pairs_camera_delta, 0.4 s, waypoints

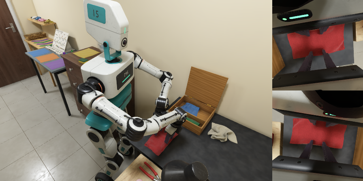R 216 323 1016, -10 75 65, 71 -41 58, 41. L 152 285 1070, 0 82 58, -71 41 -57, 43. Base. Camera 883, 0 -82 -58

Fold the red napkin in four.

R: position x=-1 y=+15 z=+11 rotation rx=+0.0 ry=+0.0 rz=-0.1 | L: position x=-1 y=+14 z=+10 rotation rx=-0.1 ry=+0.0 rz=+0.0 | base forward=+0 left=+0 turn_left=+0.0
